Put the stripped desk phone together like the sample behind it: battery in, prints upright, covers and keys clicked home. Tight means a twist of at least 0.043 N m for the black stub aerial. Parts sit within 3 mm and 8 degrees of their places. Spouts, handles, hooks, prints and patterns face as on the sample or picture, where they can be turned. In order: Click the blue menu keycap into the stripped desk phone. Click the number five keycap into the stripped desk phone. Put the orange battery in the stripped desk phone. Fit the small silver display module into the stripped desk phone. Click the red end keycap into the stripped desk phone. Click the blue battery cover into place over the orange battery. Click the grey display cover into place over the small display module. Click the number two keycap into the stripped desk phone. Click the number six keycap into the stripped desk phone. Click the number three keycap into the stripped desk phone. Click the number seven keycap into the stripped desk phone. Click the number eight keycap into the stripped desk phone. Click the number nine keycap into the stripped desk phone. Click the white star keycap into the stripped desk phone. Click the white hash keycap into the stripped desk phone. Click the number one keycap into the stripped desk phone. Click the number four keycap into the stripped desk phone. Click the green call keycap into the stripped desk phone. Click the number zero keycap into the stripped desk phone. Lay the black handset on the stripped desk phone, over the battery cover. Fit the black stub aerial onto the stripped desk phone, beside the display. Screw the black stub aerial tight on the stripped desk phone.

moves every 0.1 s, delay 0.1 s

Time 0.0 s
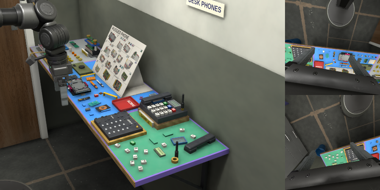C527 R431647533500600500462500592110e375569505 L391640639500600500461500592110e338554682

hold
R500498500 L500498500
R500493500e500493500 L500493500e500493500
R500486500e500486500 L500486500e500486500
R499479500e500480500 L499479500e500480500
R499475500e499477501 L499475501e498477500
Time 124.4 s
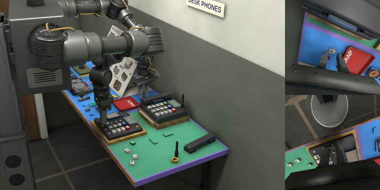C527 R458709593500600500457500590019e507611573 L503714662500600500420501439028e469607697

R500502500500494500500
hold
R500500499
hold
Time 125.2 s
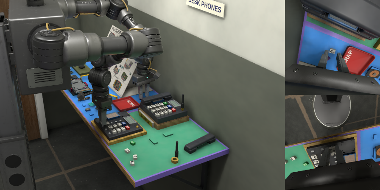C527 R458710593500600500452500588019e507612573 L503714662500600500420501439028e469607697

R500507500
R500506500
R500507500
R500508500
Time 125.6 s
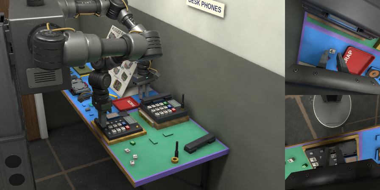C527 R458713593500600500452500588019e507614572 L503714662500600500420501439028e469607697

R500510500e500515495
R500510500e501519492
Re500518493
R500506500
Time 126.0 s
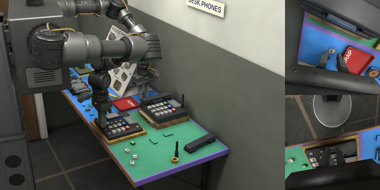C527 R458713593500600500452500588019e507617571 L503714662501600501420501439028e469607697

R500503500
R500502500
hold
hold
R500500500
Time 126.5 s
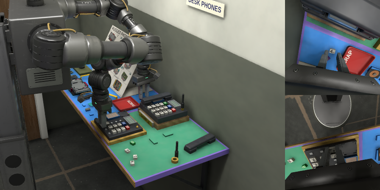C527 R458713593500600500452500588019e507618570 L503714662500600500420501439028e469607697

hold
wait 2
R500500500500500500510
R500500500500500500505
hold
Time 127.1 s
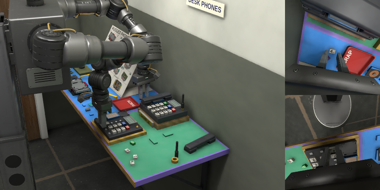C527 R458713593500600500453500588019e507618570 L503714662500600500420501439028e469607697

hold
hold
hold
R500498500
R500493500
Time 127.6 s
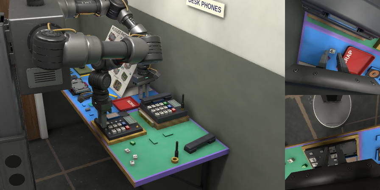C527 R458713593500600500453500588024e507618570 L503714662500600500420501439028e469607697

R501489498500503500500
R503488494500511500500
R507489488500522500504
R512492480500533500500
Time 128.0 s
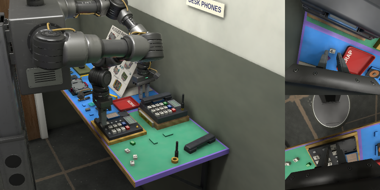C527 R458709592500600500461500592024e508615570 L503714662500600500420501439028e469607697

R515496475500540500500
R516498472500544500500
R515499472500544500500
R515499473500543500500
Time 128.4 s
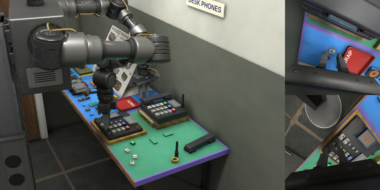C527 R464707582500600500517500599028e514614560 L503714662500600500420501439028e469607697

R515499473500544500500e513497469
R515500473500544500500e512495469
R515500473500544500500e511496467
R515500473500543500500
